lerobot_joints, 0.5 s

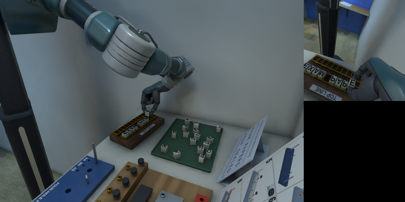R joints 30 55 -54 87 -82 88 94, 343 -252 69, -30 -11 -95, -35 94 0, 7, tips 15 32 124, 16 61 126, 7 45 63, -10 43 56, -22 42 51. Torso joints 832. Base. Camera -39 -849 439, 51 76 -41, 82 -57 -2
{"j1.pos": 29.6, "j2.pos": 55.4, "j3.pos": -53.7, "j4.pos": 87.0, "j5.pos": -81.6, "j6.pos": 87.6, "j7.pos": 94.3, "grip.pos": 7, "thumb_x.pos": 15.4, "thumb_y.pos": 31.7, "thumb_z.pos": 124.1, "index_x.pos": 15.9, "index_y.pos": 61.4, "index_z.pos": 125.6, "middle_x.pos": 6.7, "middle_y.pos": 45.0, "middle_z.pos": 62.7, "ring_x.pos": -10.0, "ring_y.pos": 43.4, "ring_z.pos": 55.8, "little_x.pos": -22.0, "little_y.pos": 41.6, "little_z.pos": 50.7, "t1.pos": 832.4, "forward.pos": 0.0, "left.pos": 0.0, "turn_left.pos": 0.0}

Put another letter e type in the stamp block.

{"j1.pos": 28.9, "j2.pos": 53.7, "j3.pos": -54.2, "j4.pos": 83.6, "j5.pos": -82.2, "j6.pos": 86.0, "j7.pos": 92.9, "grip.pos": 0, "thumb_x.pos": 16.1, "thumb_y.pos": 45.0, "thumb_z.pos": 120.3, "index_x.pos": 17.3, "index_y.pos": 49.1, "index_z.pos": 121.4, "middle_x.pos": 6.7, "middle_y.pos": 44.5, "middle_z.pos": 63.3, "ring_x.pos": -10.2, "ring_y.pos": 43.6, "ring_z.pos": 55.6, "little_x.pos": -21.7, "little_y.pos": 41.6, "little_z.pos": 50.7, "t1.pos": 832.4, "forward.pos": 0.0, "left.pos": 0.1, "turn_left.pos": 0.0}
